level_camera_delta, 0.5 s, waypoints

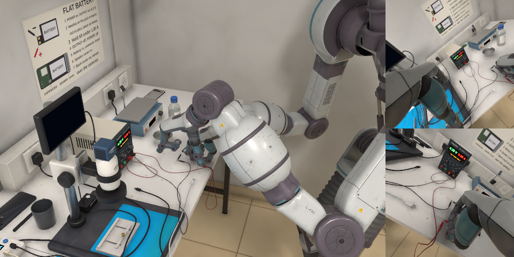R 29 869 1139, 0 100 0, -95 0 32, 0, tips 24 47 133, 28 67 135, 9 55 83. L -41 638 871, 0 100 0, 88 0 -47, 83, tips 21 14 152, 22 -126 154, 8 -54 93. Base. Camera 872, 0 53 85, 100 0 0

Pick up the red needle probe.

R504474512500500500500t501502499i500497499m500500498 L500500500500500500501t500500500i500496498m500500500 B500500500
